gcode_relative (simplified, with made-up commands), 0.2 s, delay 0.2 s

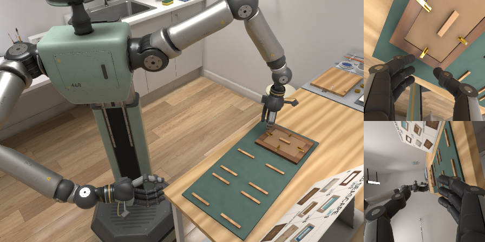R 436 237 139, -17 98 -10, 0 -11 -99, 49, tips 0 -34 145, 23 33 147, 0 33 147, -23 33 147. L 78 709 87, 5 -10 -99, 97 -25 7, 33, tips 0 25 145, 23 -25 147, 0 -25 147, -23 -25 147. Base. Camera 1032 339 904, -78 -1 -63, 3 100 -6

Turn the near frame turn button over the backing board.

T1 G91 G1 X0.0 Y0.0 Z0.0 A0.0 B0.0 C0.0 S49.7
T2 G91 G1 X-8.7 Y-31.0 Z14.3 A2.2 B1.1 C-0.1 S67.3
T2 M100 (thumb) 0.0 5.5 0.1
T2 M100 (index) 0.0 -5.9 0.0
T2 M100 (middle) 0.0 -5.7 0.1
T2 M100 (ring) 0.0 -5.7 0.0
